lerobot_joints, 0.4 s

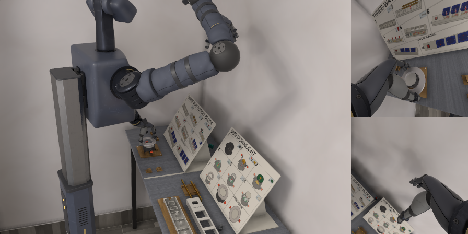R joints 126 43 -76 109 -94 97 -118, 475 -145 695, 15 1 -99, 99 6 15, 96, tips 15 -12 123, 21 106 124, 4 106 125, -13 107 122, -28 104 102. L joints 5 53 -63 126 -13 -75 93, 334 213 97, 3 -3 -100, -96 -29 -2, 84, tips 15 2 125, 24 -98 127, 6 -96 125, -10 -44 55, -22 -42 51. Torso joints 859. Base. Camera -387 -1243 1006, 47 77 -43, 86 -51 4
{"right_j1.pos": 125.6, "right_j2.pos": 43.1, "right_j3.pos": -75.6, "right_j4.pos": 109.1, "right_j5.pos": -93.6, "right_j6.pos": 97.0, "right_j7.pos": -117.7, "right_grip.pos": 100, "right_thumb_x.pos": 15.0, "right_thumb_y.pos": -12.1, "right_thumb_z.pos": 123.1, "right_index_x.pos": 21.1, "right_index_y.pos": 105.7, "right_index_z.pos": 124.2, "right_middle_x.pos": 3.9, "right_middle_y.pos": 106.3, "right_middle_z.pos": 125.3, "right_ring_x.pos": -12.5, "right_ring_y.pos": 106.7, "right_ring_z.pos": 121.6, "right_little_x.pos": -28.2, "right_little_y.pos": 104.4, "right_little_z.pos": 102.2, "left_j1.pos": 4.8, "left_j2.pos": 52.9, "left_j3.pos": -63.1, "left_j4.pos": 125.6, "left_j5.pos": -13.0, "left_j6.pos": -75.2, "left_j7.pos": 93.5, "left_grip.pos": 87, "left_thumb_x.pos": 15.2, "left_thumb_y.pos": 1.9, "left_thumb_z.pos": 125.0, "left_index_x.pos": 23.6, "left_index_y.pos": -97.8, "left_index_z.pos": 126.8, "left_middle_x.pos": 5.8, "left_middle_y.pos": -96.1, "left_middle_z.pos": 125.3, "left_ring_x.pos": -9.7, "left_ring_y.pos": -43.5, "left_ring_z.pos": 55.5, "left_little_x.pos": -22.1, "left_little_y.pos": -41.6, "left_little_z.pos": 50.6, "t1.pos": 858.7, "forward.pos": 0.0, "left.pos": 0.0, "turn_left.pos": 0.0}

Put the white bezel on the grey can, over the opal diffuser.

{"right_j1.pos": 125.6, "right_j2.pos": 43.2, "right_j3.pos": -75.6, "right_j4.pos": 109.0, "right_j5.pos": -93.6, "right_j6.pos": 97.0, "right_j7.pos": -117.8, "right_grip.pos": 100, "right_thumb_x.pos": 14.9, "right_thumb_y.pos": -12.0, "right_thumb_z.pos": 123.1, "right_index_x.pos": 21.1, "right_index_y.pos": 105.6, "right_index_z.pos": 124.3, "right_middle_x.pos": 3.9, "right_middle_y.pos": 106.3, "right_middle_z.pos": 125.3, "right_ring_x.pos": -12.6, "right_ring_y.pos": 106.7, "right_ring_z.pos": 121.6, "right_little_x.pos": -28.2, "right_little_y.pos": 104.3, "right_little_z.pos": 102.2, "left_j1.pos": 1.7, "left_j2.pos": 55.4, "left_j3.pos": -55.5, "left_j4.pos": 124.3, "left_j5.pos": -8.4, "left_j6.pos": -81.2, "left_j7.pos": 104.3, "left_grip.pos": 72, "left_thumb_x.pos": 15.3, "left_thumb_y.pos": -11.2, "left_thumb_z.pos": 126.4, "left_index_x.pos": 23.3, "left_index_y.pos": -95.7, "left_index_z.pos": 127.1, "left_middle_x.pos": 6.0, "left_middle_y.pos": -84.9, "left_middle_z.pos": 125.0, "left_ring_x.pos": -9.8, "left_ring_y.pos": -43.7, "left_ring_z.pos": 55.4, "left_little_x.pos": -21.8, "left_little_y.pos": -41.6, "left_little_z.pos": 50.5, "t1.pos": 858.3, "forward.pos": 0.0, "left.pos": 0.0, "turn_left.pos": 0.0}
